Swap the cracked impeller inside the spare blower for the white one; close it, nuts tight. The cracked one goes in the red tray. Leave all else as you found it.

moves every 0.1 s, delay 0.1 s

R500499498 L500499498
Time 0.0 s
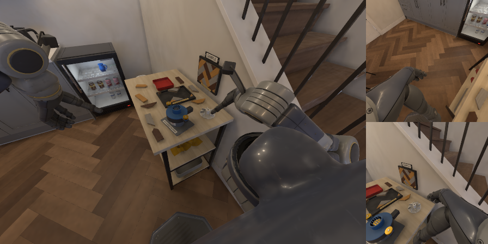C546 R538573343463579548568489572096t515488623i521606624m504606625r487607622l472604602e604577294 L417569322529590534595469502096t515512623i521394624m504394625r487393622l472396602e390535241 E464546

E509500
E532501
E565501
E598502
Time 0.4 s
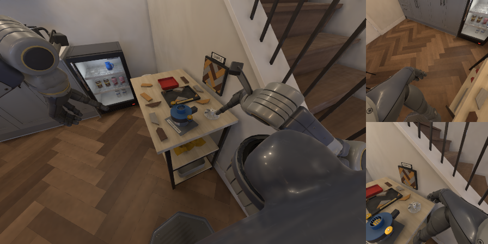C546 R551572338468580552576489564096t515488623i521606624m504606625r487607622l472604602e611577282 L429569331532590530595469492096t515512623i521394624m504394625r487393622l472396602e392535254 E471546

E623502
L499500499 E636503
E634503
E617502
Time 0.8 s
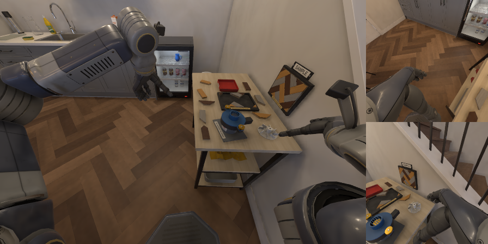C547 R602572295500580561598489514096t515488623i521606624m504606625r487607622l472604602e623576216 L494569354543590509576469443096t515512623i521394624m504394625r487393622l472396602e422535307 E502547

E588502
E552501
hold
hold
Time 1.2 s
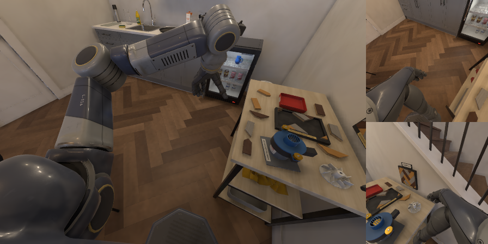C547 R617572262518580558598489484096t515488623i521606624m504606625r487607622l472604602e614576180 L531569350544590496556469423096t515512623i521394624m504394625r487393622l472396602e449535327 E520547

hold
hold
L499499499
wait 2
Le504511504
Le506521507
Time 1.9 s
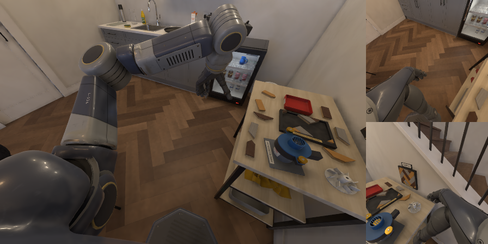C547 R618572261519580558598489484096t515488623i521606624m504606625r487607622l472604602e614576179 L533569350544590495555469423096t515512623i521394624m504394625r487393622l472396602e450536328 E520547

Le509526508
hold
Le503508502
hold
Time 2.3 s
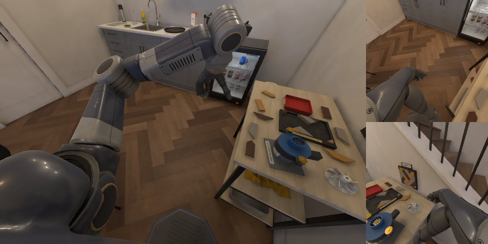C547 R618572261519580558598489484096t515488623i521606624m504606625r487607622l472604602e613577178 L533569350544590495555469423096t515512623i521394624m504394625r487393622l472396602e453544330 E520547

hold
hold
hold
B501502497
B503506491
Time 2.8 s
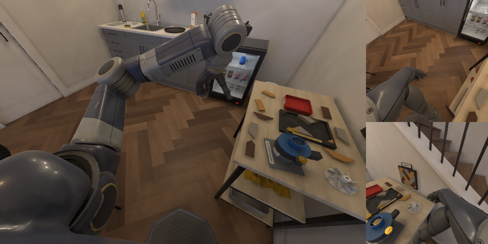C547 R618572261519580558598489484096t515488623i521606624m504606625r487607622l472604602e613576179 L533569350544590495555469423096t515512623i521394624m504394625r487393622l472396602e453544330 E520547

B506510484
B508514478
R498499501 B510518473
B512522467
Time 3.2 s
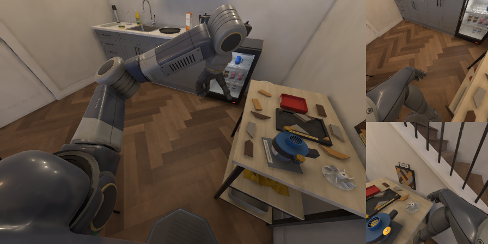C547 R618572261519580558598489484096t515488623i521606624m504606625r487607622l472604602e613576179 L532569350544590495555469423096t515512623i521394624m504394625r487393622l472396602e453544330 E520547

B515526460
B517529455
B519533450
B521536445
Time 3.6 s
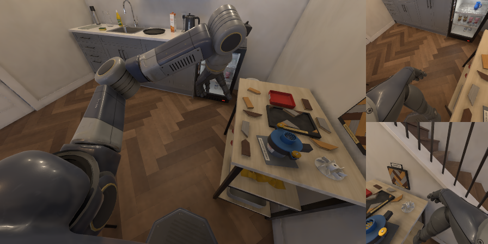C547 R618572261519580558598489484096t515488623i521606624m504606625r487607622l472604602e614576179 L533569350544590495555469423096t515512623i521394624m504394625r487393622l472396602e453544330 E520547

B523538440
B525540436
B527543432
B528546428
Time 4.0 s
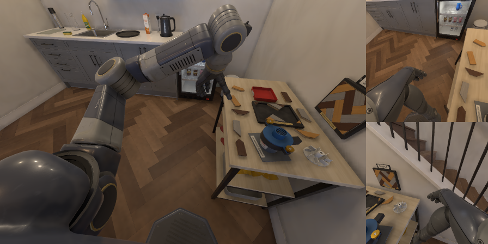C547 R618572261519580558598489484096t515488623i521606624m504606625r487607622l472604602e614576179 L533569350544590495555469423096t515512623i521394624m504394625r487393622l472396602e453544330 E520547

B529548425
B530549422
B532550420
B532552418
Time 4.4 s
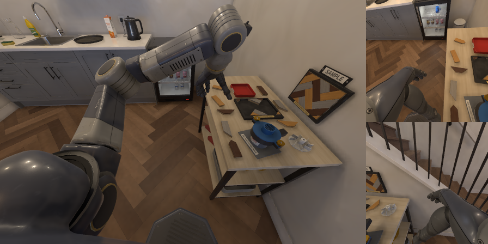C547 R618572261519579558598489484096t515488623i521606624m504606625r487607622l472604602e610576178 L533569350544590495555469423096t515512623i521394624m504394625r487393622l472396602e455544334 E520547

B533553417
B533553416
B534553416
B534553416
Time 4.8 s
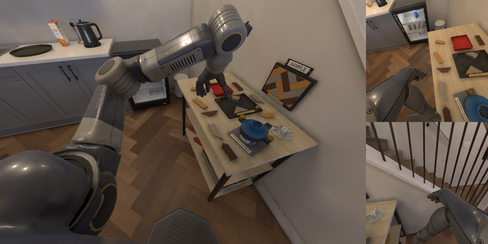C547 R618572261519579558598489484096t515488623i521606624m504606625r487607622l472604602e614576179 L533569350544590495555469423096t515512623i521394624m504394625r487393622l472396602e454544330 E520547

B533553416
B532552417
B532551419
B532550421
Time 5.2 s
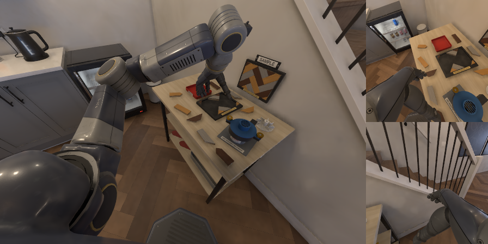C547 R618572261519580558598489484096t515488623i521606624m504606625r487607622l472604602e610576178 L533569350544590495555469423096t515512623i521394624m504394625r487393622l472396602e455544334 E520547

B530548423
B529546426
B527545430
B526543434
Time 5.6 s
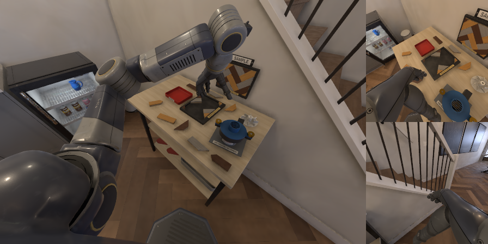C547 R618572261519580558598489484096t515488623i521606624m504606625r487607622l472604602e614576179 L533569350544590495555469423096t515512623i521394624m504394625r487393622l472396602e454544330 E520547

B524540437
B522537442
B520534447
B518531452
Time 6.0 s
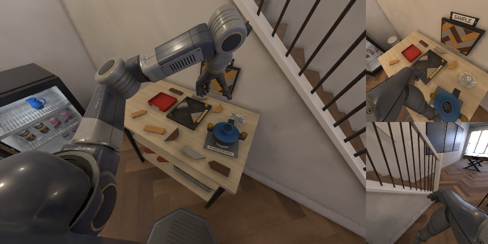C547 R618572261519580558598489484096t515488623i521606624m504606625r487607622l472604602e614576178 L533569350544590495555469423096t515512623i521394624m504394625r487393622l472396602e454544330 E520547

B516527457
B514524463
B512520469
B509516475
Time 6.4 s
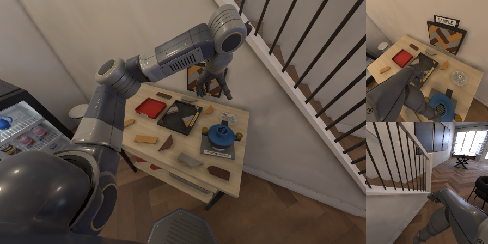C547 R618572261519580558598489484096t515488623i521606624m504606625r487607622l472604602e612576178 L533569350544590495555469423096t515512623i521394624m504394625r487393622l472396602e454544331 E520547

B506512481
B504509487
B502504493
hold
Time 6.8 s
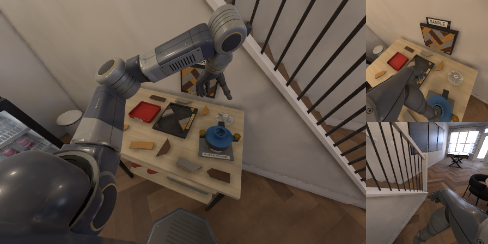C547 R618572261519580558598489484096t515488623i521606624m504606625r487607622l472604602e614576178 L533569350544590495555469423096t515512623i521394624m504394625r487393622l472396602e453544330 E520547

hold
R500500499
hold
hold
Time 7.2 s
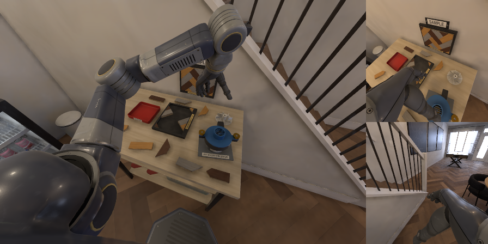C547 R618572261519580558598489484096t515488623i521606624m504606625r487607622l472604602e613576179 L533569350544590495555469423096t515512623i521394624m504394625r487393622l472396602e453544330 E520547

hold
Lr500502501
Li501500500m501500500r500525500l501510505
Li502500500m502500500r501555484l504540505
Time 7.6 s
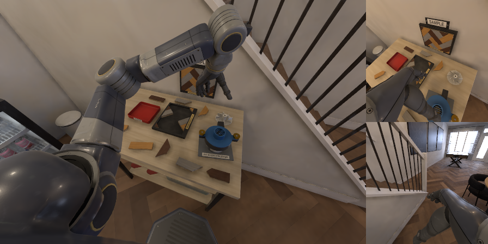C547 R618572261519580558598489484096t515488623i521606624m504606625r487607622l472604602e614576179 L533569350544590495555469423096t515512623i521394624m504394625r487394622l472396602e453544330 E520547

Li502500500r502558458l507562483
Lr502536448l506550456
Lr501511463l503522457
Lr501501485l500501478
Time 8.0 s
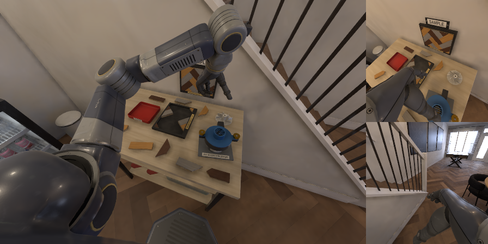C547 R618572261519580558598489484096t515488623i521606624m504606625r487607622l472604602e614576179 L533569350544590495555469423096t515512623i523394624m506394625r489460575l479462575e453544330 E520547

Lr501500496l500500494
Lr500500499l501500498
Rr500498500 Ll501500498
Ri501500500m501500500r500475500l501490505
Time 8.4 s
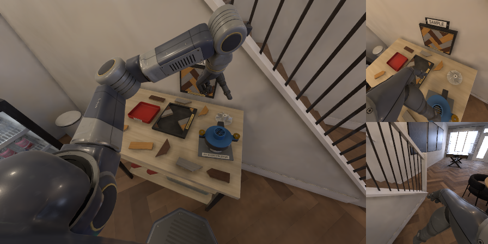C547 R618572261519580558598489484096t515488623i521606624m504606625r487607622l472604602e614576179 L533569350544590495555469423096t515512623i523394624m506394625r490460567l479462562e453544330 E520547

Ri502500500m502500500r501445484l504460505 Ll500500498
Ri502500500r502442458l507438483
Rr502464448l506450456
Rr501489467l503478457
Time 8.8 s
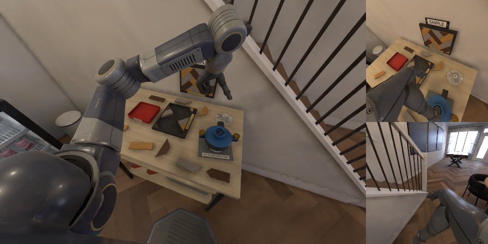C547 R618572261519580558598489484096t515488623i523605624m506606625r489541582l478540585e614576179 L533569350544590495555469423096t515512623i523394624m506394625r490460566l479462560e453544330 E520547

Rr501499489l500499478
Rr501500498l500500494
Rt500505501i500492501m500495500r500500496l500501496 L499500499500501500500t500495501i500508501m500505500
R499500502499499499500t500512501i500485501m500488500 L498501499502505500500t500488501i500515501m500512500e493496499
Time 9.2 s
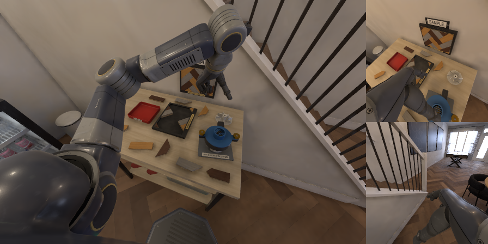C547 R618572261519580558598489484096t515489623i523603625m506605625r490540569l479538562e613576179 L533569350544590495555469422096t515511623i523397625m506395625r490460566l479462560e453544330 E520547

R498501506498497498500t500512501i501486500m500488500 L498502498504509500500t500488501i501514500m500512500e486490497
R498501510497496497500t500513500i501489500m500488500 L497504497506516500500t500487500i501511500m500512500
R498502514496494495500t500512500i500488500m500488500 L496506497508523501500t500488500i500512500m500512500
R497504519494492494500t500513500i500487500m501488500 L496508497510528501500t500487500i500513500m500512500
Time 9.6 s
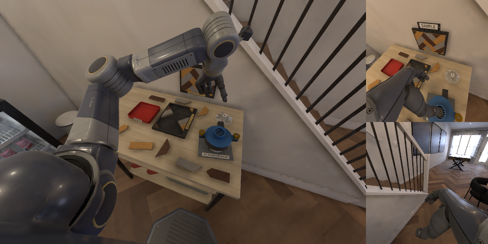C547 R618573266519581555598484490066t515506624i524585625m506588625r490540567l478539560e616574182 L532571349542591493535477409066t515494624i524415625m506412625r490460566l479462560e446543330 E520547

R497505523493491493500t500512500i500489500m501488500 L496509496511531501500t500488500i500512500m500512500e472516499
R496506526492489492500t500510500i500495500m500489500 L496510495511532501500t500490500i500505500m500511500e473523499
R495506528492488491500t500503500i500497500m500495500 L496509495511532501500t500497500i500503500m500505500e475527498
R493507529491487490500t500502500m500496500 L496509495511532501500t500498500m500504500e475525496
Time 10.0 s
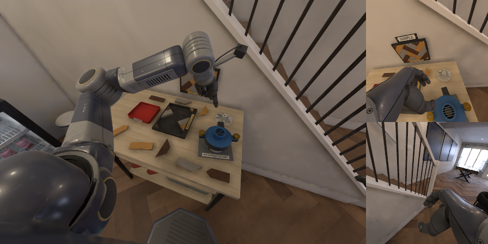C547 R617576275520585549596474506042t515518624i524575625m506576625r490540567l478539560e620571187 L531575347536593490495491401042t515482624i524426625m506425625r490460566l479462560e437550329 E520547

R492508530490487490500t500502500i500498500r500500499 L496509495511532501500t500498500i500503500l500499499e475522494
R490507529491487490500t501515498i499492499m500492498r500500497l501500498 L496508495512532500500t501486498i499508499m500508498r500500497l500499498e478522494
R487507528491487490500t500505499i500497499m500497499r500500499l500500499 L496508496512532501500t500495499i500502499m500503499r500500499l500500499
R486507526491487490500t500498500i500502500m500502500r500500501 L496508495511533501500t500502500i500497500m501498500
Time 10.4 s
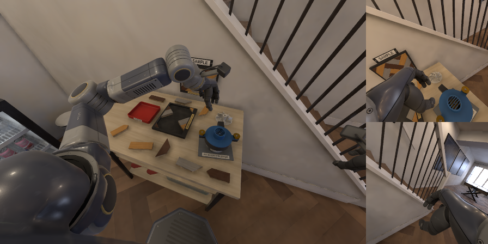C547 R613580290525588540586461532027t516527623i523569625m506569624r490540565l479540559e627561202 L529579345529595490444509418027t516474623i523432625m506431624r490460565l478461559e426562326 E520547

R484508526491487491500m500504501l500500501e507483531 L497508495511533501500t499506501r500500501l500500501
R482508526492489496500e504485536 L497508495512532501500m500497501r500500501
R480509526492492501500 L497507496512532501500
R478509525493494504500 L497507496511532501500l501500500
